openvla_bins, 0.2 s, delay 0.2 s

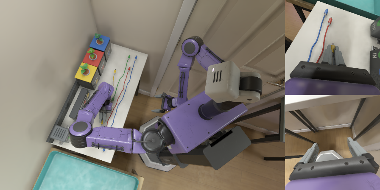R 89 60 1207, -72 9 69, 22 -91 34, 94. L -247 157 1091, -17 90 41, -98 -18 -3, 11. Base. Camera 1967, 8 -33 -94

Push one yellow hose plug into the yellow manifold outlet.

128 128 128 128 128 128 255 128 120 117 128 133 144 0 128 128 128
